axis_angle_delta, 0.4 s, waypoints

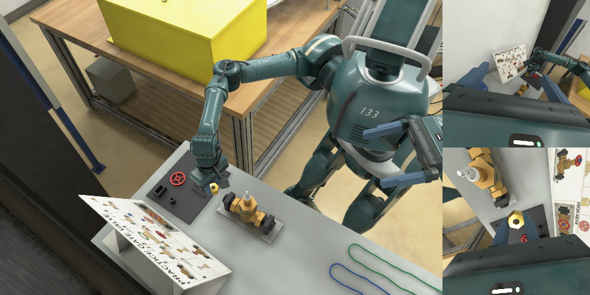R 547 -87 167, 1 0 -100, 96 28 0, 30. L 297 224 497, 85 -46 -26, -48 -88 -3, 110. Base. Camera 716 440 1077, -23 -56 -79, -87 49 -10

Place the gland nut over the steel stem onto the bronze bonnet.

right position: -3.2 3.3 4.2; rotation: 0.00 0.02 1.00 24.6; gripper: 2.0
left position: 0.0 0.0 0.0
base: 0.0 0.0 0.0
